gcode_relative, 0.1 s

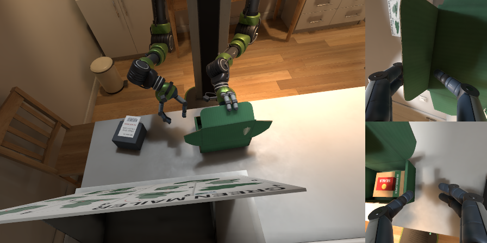R 629 -114 141, 47 28 -84, 31 -94 -15, 50, tips 0 -34 145, 12 33 146, -12 33 146. L 669 109 223, 94 22 25, 24 6 -97, 39, tips 0 23 143, 12 -32 146, -12 -33 146. Base. Camera 1078 48 806, -53 -16 -83, -11 99 -12

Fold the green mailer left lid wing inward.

T1 G91 G1 X0.0 Y0.0 Z0.0 A0.0 B0.0 C0.0 S50.2
T2 G91 G1 X0.0 Y0.0 Z0.0 A0.0 B0.0 C0.0 S48.2
